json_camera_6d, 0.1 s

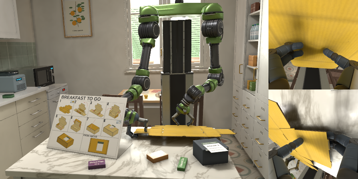R 44 258 1360, 54 84 3, -81 51 30, 48, tips 0 -33 130, 12 32 131, -12 32 131. L 328 242 1587, 4 98 18, -99 2 14, 48, tips 0 33 129, 12 -32 130, -12 -32 131. Base. Camera 1381, -4 -98 -18
{"right": {"position": [0.044, 0.258, 1.360], "rotation": [-0.238, 0.185, -0.953, -0.807, 0.509, 0.301], "gripper": 0.048, "thumb": [0.000, -0.033, 0.130], "index": [0.012, 0.032, 0.131], "middle": [-0.012, 0.032, 0.131]}, "left": {"position": [0.328, 0.242, 1.587], "rotation": [-0.139, 0.184, -0.973, -0.989, 0.017, 0.144], "gripper": 0.048, "thumb": [0.000, 0.033, 0.129], "index": [0.012, -0.032, 0.130], "middle": [-0.012, -0.032, 0.131]}, "base": [0.000, 0.000, 0.000]}

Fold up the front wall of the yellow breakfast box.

{"right": {"position": [0.052, 0.264, 1.360], "rotation": [-0.239, 0.185, -0.953, -0.892, 0.347, 0.290], "gripper": 0.048, "thumb": [0.000, -0.033, 0.130], "index": [0.012, 0.032, 0.131], "middle": [-0.012, 0.032, 0.131]}, "left": {"position": [0.327, 0.232, 1.585], "rotation": [-0.138, 0.184, -0.973, -0.989, 0.016, 0.144], "gripper": 0.048, "thumb": [0.000, 0.033, 0.129], "index": [0.012, -0.032, 0.131], "middle": [-0.012, -0.032, 0.130]}, "base": [0.000, 0.000, 0.000]}
